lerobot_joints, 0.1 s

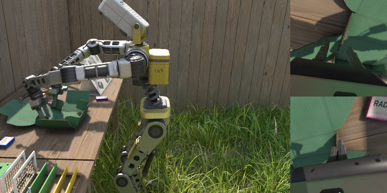R joints 92 12 -122 64 -82 57 -127, 568 -88 830, 16 -1 -99, -2 -100 0, 2. L joints 84 14 -106 44 107 -89 28, 530 152 851, -30 0 -96, 0 -100 0, 51. Torso joints 410. Base. Camera -32 1484 1483, 2 -94 -35, -100 -3 2
{"right_j1.pos": 91.7, "right_j2.pos": 11.6, "right_j3.pos": -121.6, "right_j4.pos": 63.8, "right_j5.pos": -81.9, "right_j6.pos": 57.4, "right_j7.pos": -127.1, "right_grip.pos": 2, "left_j1.pos": 84.2, "left_j2.pos": 13.5, "left_j3.pos": -106.3, "left_j4.pos": 44.0, "left_j5.pos": 107.3, "left_j6.pos": -88.9, "left_j7.pos": 28.5, "left_grip.pos": 46, "t1.pos": 409.5, "forward.pos": 0.0, "left.pos": 0.0, "turn_left.pos": 0.0}

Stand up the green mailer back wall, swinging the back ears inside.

{"right_j1.pos": 96.2, "right_j2.pos": 15.6, "right_j3.pos": -125.9, "right_j4.pos": 80.4, "right_j5.pos": -99.8, "right_j6.pos": 49.7, "right_j7.pos": -106.7, "right_grip.pos": 0, "left_j1.pos": 84.8, "left_j2.pos": 13.4, "left_j3.pos": -107.5, "left_j4.pos": 44.1, "left_j5.pos": 108.4, "left_j6.pos": -88.5, "left_j7.pos": 28.5, "left_grip.pos": 46, "t1.pos": 408.4, "forward.pos": 0.0, "left.pos": 0.0, "turn_left.pos": 0.0}
